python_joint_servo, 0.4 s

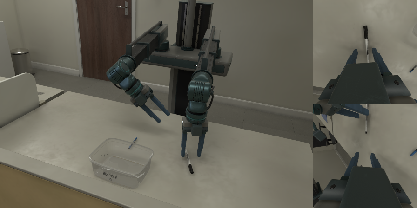R joints -9 215 215 45 -96 -6, 818 127 101, -22 67 -71, 22 -67 -71, 36. L joints 7 221 237 0 -90 18, 905 270 31, 0 0 -100, 41 -91 0, 46. Torso joints 532. Camera 1622 383 572, -84 -30 -45, -35 93 5
right.servo_j([-0.165, 0.215, 0.215, 0.778, -1.676, -0.104])
right.gripper.move(0.036)
left.servo_j([0.116, 0.221, 0.237, 0.000, -1.566, 0.310])
left.gripper.move(0.046)
torso.move(0.532)

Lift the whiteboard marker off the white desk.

torso.move(0.529)
